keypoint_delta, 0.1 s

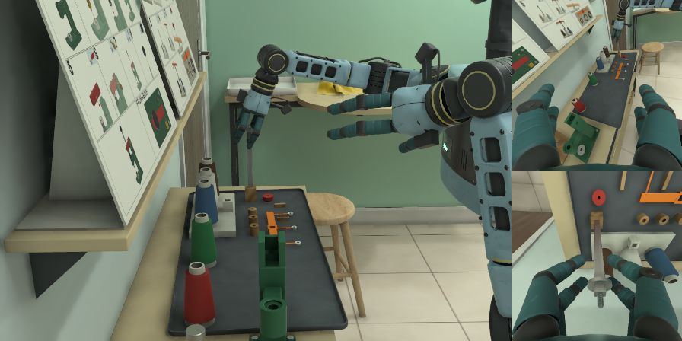R -40 443 1532, -36 93 -2, 5 0 -100, 28, tips 19 -22 131, 19 22 131, -19 21 131, -19 -22 131. L 168 238 866, -50 42 75, 86 29 41, 112, tips 19 66 131, 19 -66 131, -19 -66 131, -19 66 131. Base. Camera 621, -1 33 94, 100 2 0

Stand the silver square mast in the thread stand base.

R500500500500500495500500504t500500500i500500500m500501500r500499500 L500500500500500500500500500t500500500r500500500 B500500500
